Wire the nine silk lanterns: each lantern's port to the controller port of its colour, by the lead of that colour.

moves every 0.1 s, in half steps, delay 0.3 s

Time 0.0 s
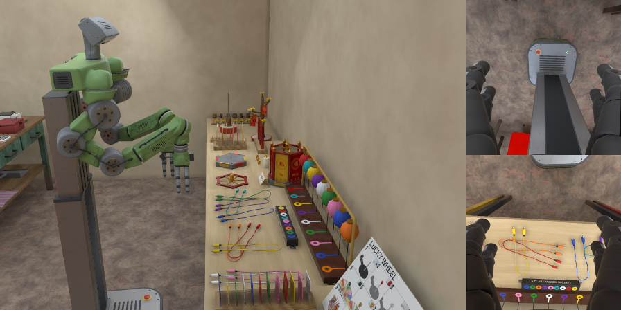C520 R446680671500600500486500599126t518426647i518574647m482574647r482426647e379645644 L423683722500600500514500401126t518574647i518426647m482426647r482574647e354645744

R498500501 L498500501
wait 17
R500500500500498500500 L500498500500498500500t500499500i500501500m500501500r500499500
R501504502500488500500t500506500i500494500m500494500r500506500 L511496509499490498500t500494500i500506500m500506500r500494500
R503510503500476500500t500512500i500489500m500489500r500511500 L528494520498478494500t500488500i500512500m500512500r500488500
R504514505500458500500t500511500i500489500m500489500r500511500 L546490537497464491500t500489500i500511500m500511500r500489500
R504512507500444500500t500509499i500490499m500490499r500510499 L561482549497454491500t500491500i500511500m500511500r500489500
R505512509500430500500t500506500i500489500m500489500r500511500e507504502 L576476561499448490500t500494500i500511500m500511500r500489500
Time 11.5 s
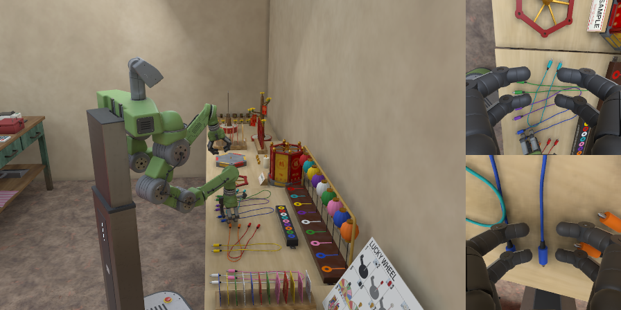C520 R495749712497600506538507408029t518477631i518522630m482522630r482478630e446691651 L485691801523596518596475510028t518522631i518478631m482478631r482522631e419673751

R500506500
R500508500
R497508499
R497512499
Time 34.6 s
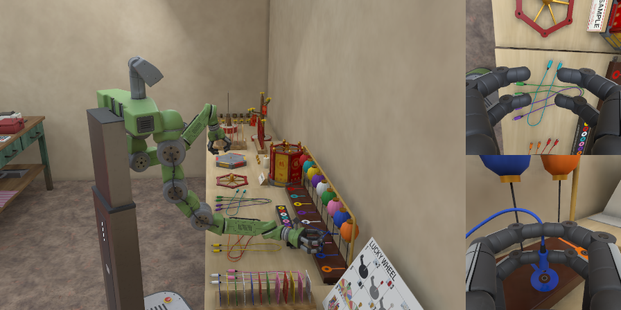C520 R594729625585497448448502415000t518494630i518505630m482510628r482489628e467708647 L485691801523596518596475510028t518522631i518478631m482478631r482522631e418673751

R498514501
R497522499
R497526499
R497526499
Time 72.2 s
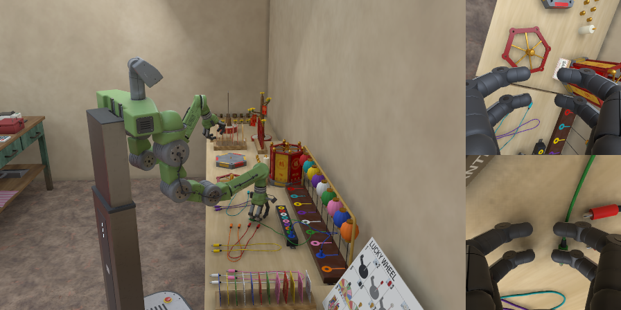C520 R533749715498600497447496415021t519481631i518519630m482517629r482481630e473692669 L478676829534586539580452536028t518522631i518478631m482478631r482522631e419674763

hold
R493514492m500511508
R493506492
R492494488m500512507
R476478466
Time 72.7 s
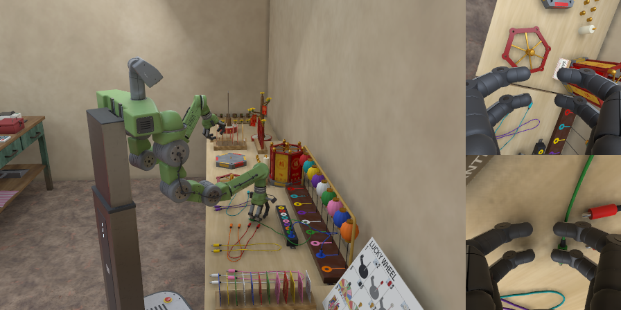C520 R533749714498600497447496415021t519481631i518519630m482517630r482481630e473692669 L478676829534586539580452536028t518522631i518478631m482478631r482522631e419674763

R463466447
R471470457m500499498
Rm500493495
Rm500492495
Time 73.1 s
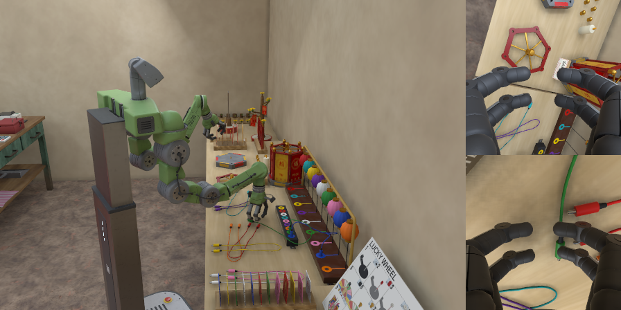C520 R530745710498600497447496415021t519481631i518519630m482527636r482481630e470692667 L478676829534586539580452536028t518522631i518478631m482478631r482522631e419674763

hold
Rm500497498
hold
R497494499500502500500
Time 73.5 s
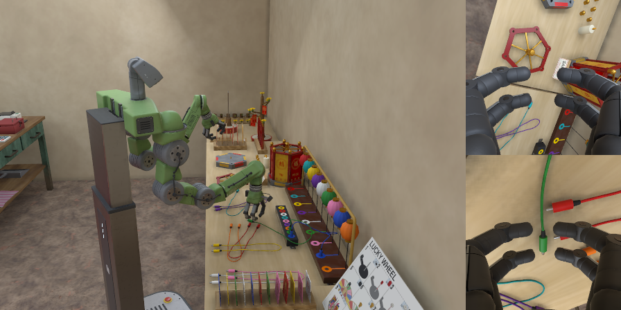C520 R527743706498600497447497415022t519481631i518519630m482521632r482481630e466692663 L478675829534586539580452536028t518522631i518478631m482478631r482522631e419674763

R501488504
R504494507500502500500
R507510508501504502500
R504526507
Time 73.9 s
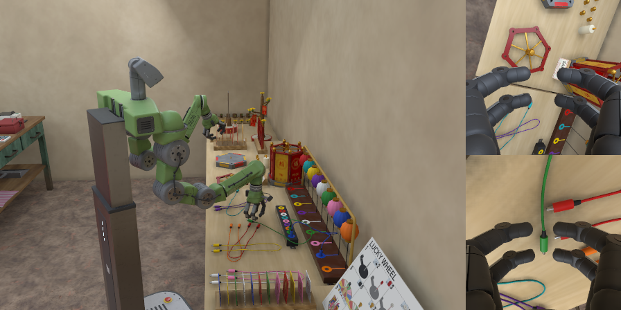C520 R527742706498600497447496415021t519481631i518519630m482519631r482481630e467692663 L478676829534586539580452536028t518522631i518478631m482478631r482522631e419674763

R503530501
R497528499
R497520497
R501514502
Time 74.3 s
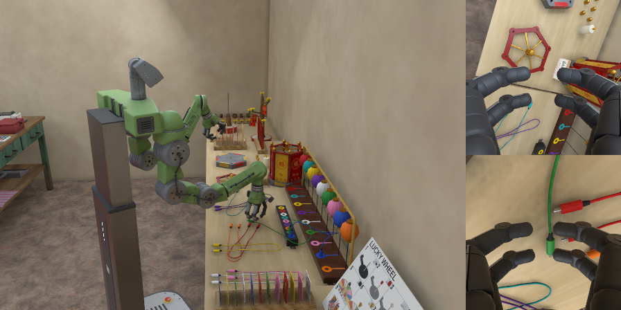C520 R529745708497600497445496417021t519481631i518519630m482519631r482481630e468692665 L478676829534586539580452536028t518522631i518478631m482478631r482522631e419674763

R504510507
R508510510m500500502
R508512510
R508510510m500503505
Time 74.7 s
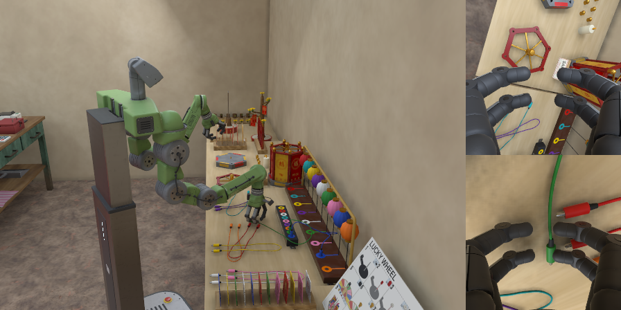C520 R529749709497600497445496417021t519481631i518519630m482518628r482481630e468694665 L478675829534586539580452536028t518522631i518478631m482478631r482522631e419674763

R506510511m500504506
Rm500505507
R496512495m500507507
Rm500508508
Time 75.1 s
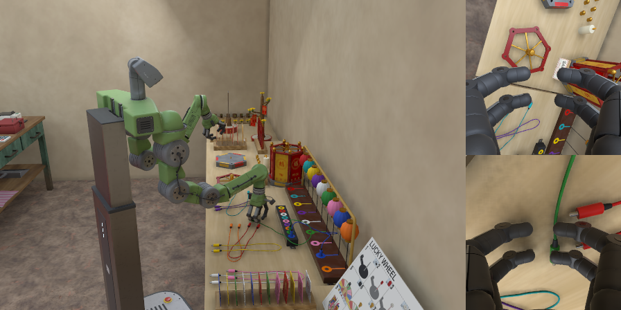C520 R531749712497600497445496417021t519481631i518519630m482515627r482481630e471693667 L478676829534586539580452536028t518522631i518478631m482478631r482522631e419674763

Rm500509508
R496514493m500510509
R496514493m500511509
Rm500512509
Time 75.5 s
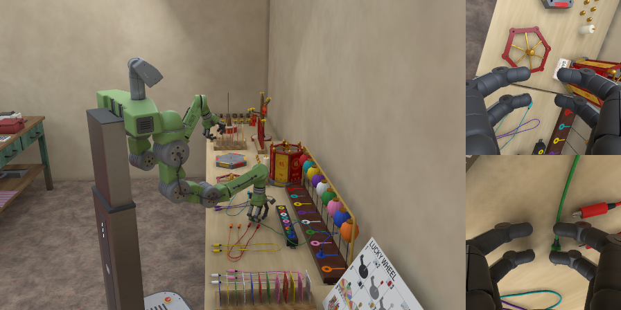C520 R531749712497600498445496416021t519481631i518519630m482514627r482481630e472693668 L478676829534586539580452536028t518522631i518478631m482478631r482522631e419674763

R496508493
R496498493m500513509
R488484483m500512508
R476468466
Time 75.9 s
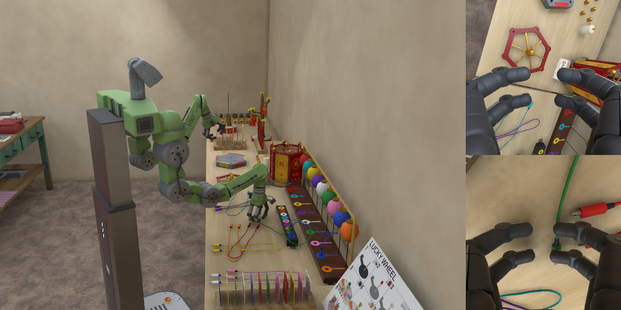C520 R531748712497600498445496417021t519481631i518519630m482515629r482481630e472693668 L478676829534586539580452536028t518522631i518478631m482478631r482522631e419674763

R475466464m500503501
R487476479m500494495
R496492493m500492494
Rm500493495
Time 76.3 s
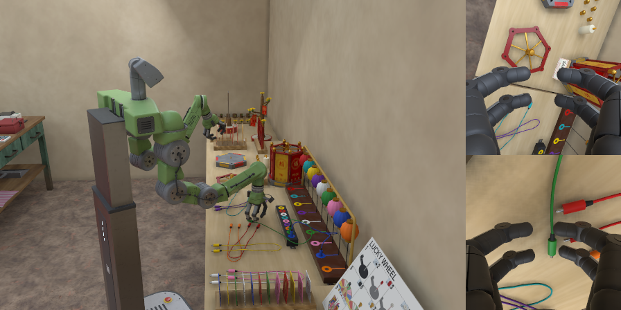C520 R528744708497600497445496417021t519481631i518519630m482528637r482481630e469692665 L478676829534586539580452536028t518522631i518478631m482478631r482522631e419674763

hold
hold
R501494502
R504492505
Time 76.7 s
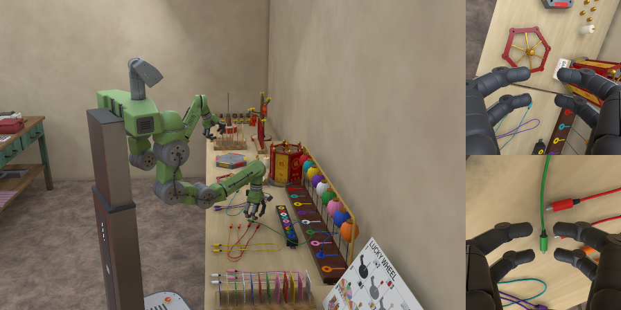C520 R527742706497600497445496417021t519481631i518519630m482520631r482481630e467692663 L478676829534586539580452536028t518522631i518478631m482478631r482522631e419674763

R504504507499502498500
R504520507
R504530505
R500530500
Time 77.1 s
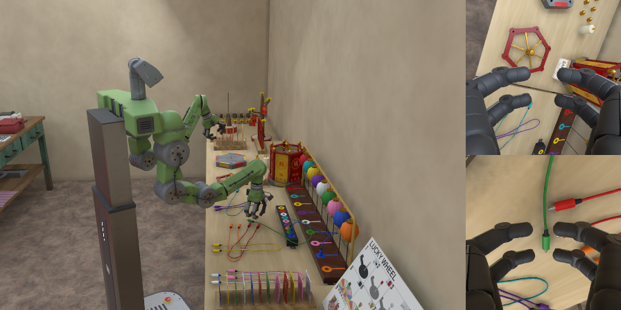C520 R528741707498600497445496417021t519481631i518519630m482519631r482481630e468691664 L478675829534586539580452536028t518522631i518478631m482478631r482522631e419674763

R499524498
R499518498
R501512504
R505510509
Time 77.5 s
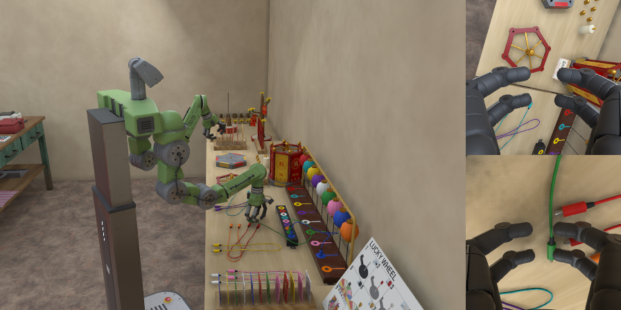C520 R529748708498600497444496417021t519481631i518519630m482519631r482481630e468693665 L478676829534586539580452536028t518522631i518478631m482478631r482522631e419674763

R508510512m500501503
R508512512m500502504
R506510511m500504506
R504510507m500505507
